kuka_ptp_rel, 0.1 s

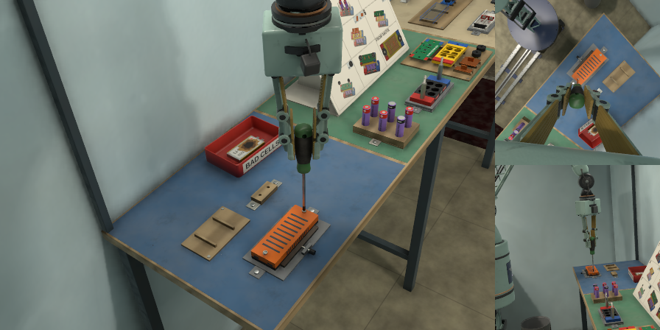R joints 2 31 129 -1 20 -126, 606 -22 198, 0 0 -100, 82 57 0, 31. Torso joints 220. Base. Camera 186 601 771, 52 -58 -63, -78 -61 -8

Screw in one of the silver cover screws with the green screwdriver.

PTP_REL {A1 0.06, A2 -0.07, A3 0.03, A4 0.00, A5 0.09, A6 8.80}
GRIP(0.0)
